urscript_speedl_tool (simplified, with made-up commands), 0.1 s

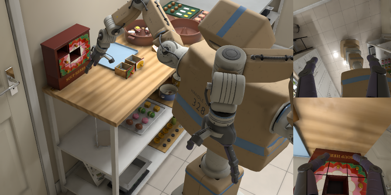R -248 1042 1541, -40 90 19, -43 0 -90, 61, tips 0 -42 146, 0 36 146. L 191 700 624, 0 100 0, -68 0 74, 126, tips 0 75 146, 0 -74 147. Base. Camera 1158, 2 62 78, 100 -4 0

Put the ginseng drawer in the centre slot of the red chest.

right: speedl(in_tool([0.096, -0.212, -0.039, 0.11, 0.03, 0.16]), a=5)
right: rq_move(134)
right: set_thumb([0.000, -0.105, 0.010])
right: set_index([0.000, 0.171, 0.017])
left: speedl(in_tool([0.001, -0.003, 0.001, 0.00, 0.00, 0.00]), a=5)
left: rq_move(0)
left: set_thumb([0.000, 0.000, 0.000])
left: set_index([0.000, 0.000, 0.000])
set_base([0.000, 0.000, 0.00])
